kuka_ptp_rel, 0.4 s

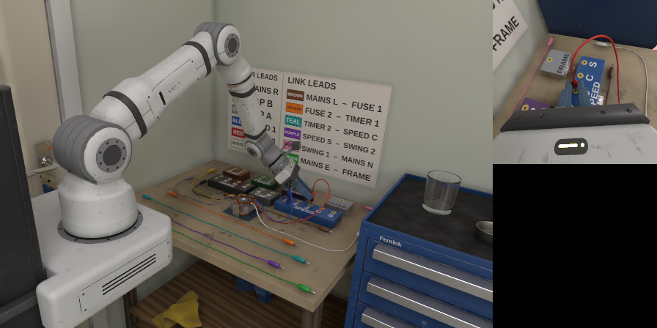R joints 2 58 94 -85 45 142, 681 -182 64, 25 -72 -65, -94 -33 0, 11. Torso joints 602. Base. Camera -376 -642 602, 78 52 -36, 56 -82 3

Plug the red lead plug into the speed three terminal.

PTP_REL {A1 -0.06, A2 2.41, A3 -1.43, A4 -0.81, A5 -0.01, A6 1.35}
GRIP(0.0)
